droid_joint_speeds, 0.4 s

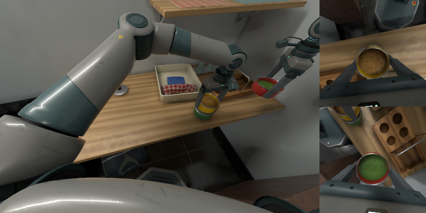R joints 123 59 -123 93 -74 85 -42, 601 -463 180, 0 0 -100, 94 -33 0, 110. L joints 101 -10 -104 79 104 -77 107, 537 -199 89, 0 0 -100, -35 94 0, 111. Torso joints 628. Base. Head 8 52. Camera 131 7 545, 61 9 -79, 14 -99 0

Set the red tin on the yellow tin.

[0.00, 0.00, 0.00, 0.00, 0.00, 0.00, 0.00, 0.30, -0.03, -0.01, -0.05, -0.01, -0.01, 0.05, 0.00, 0.00, -0.001, 0.000, 0.000, 0.000, 0.00, 0.00]
